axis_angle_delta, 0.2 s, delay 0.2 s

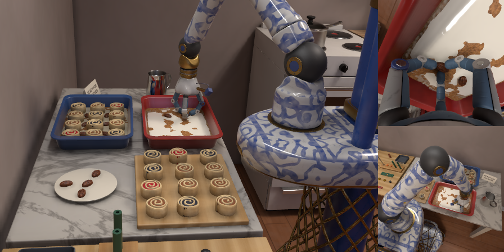R 323 -340 13, 0 0 -100, 97 24 0, 19, tips 0 -18 132, 15 8 132, -15 8 132. Base. Camera 539 1087 631, -14 -90 -41, -99 13 5

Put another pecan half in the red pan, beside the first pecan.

position: 0.0 0.0 -0.3; rotation: -0.81 -0.59 0.05 0.1; gripper: 0.4; thumb: 0.0 0.2 -0.1; index: -0.4 -0.2 -0.2; middle: 0.4 -0.2 -0.2
base: 0.0 0.0 0.0
